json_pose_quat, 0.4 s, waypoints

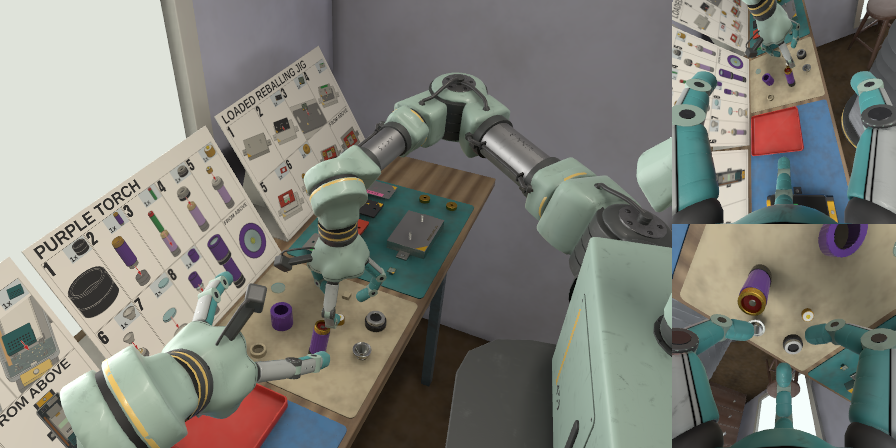R 420 -258 89, -2 -4 -100, -1 -100 4, 55, tips 0 -41 134, 28 16 134, -28 16 134. L 450 22 282, -3 -80 -60, -100 0 5, 142, tips 0 82 147, 71 -41 147, -71 -41 147. Camera 233 420 794, 22 -76 -61, -96 -27 -1
{"right": {"position": [0.420, -0.258, 0.089], "rotation": [0.018, 1.000, -0.006, -0.012], "gripper": 0.055, "thumb": [0.000, -0.041, 0.134], "index": [0.028, 0.016, 0.134], "middle": [-0.028, 0.016, 0.134]}, "left": {"position": [0.450, 0.022, 0.282], "rotation": [0.333, 0.641, -0.622, 0.303], "gripper": 0.142, "thumb": [0.000, 0.082, 0.147], "index": [0.071, -0.041, 0.147], "middle": [-0.071, -0.041, 0.147]}}

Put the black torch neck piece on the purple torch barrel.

{"right": {"position": [0.374, -0.305, 0.065], "rotation": [0.004, 0.900, 0.436, -0.007], "gripper": 0.050, "thumb": [0.000, -0.034, 0.134], "middle": [-0.029, 0.016, 0.134]}, "left": {"rotation": [0.332, 0.641, -0.622, 0.302]}}
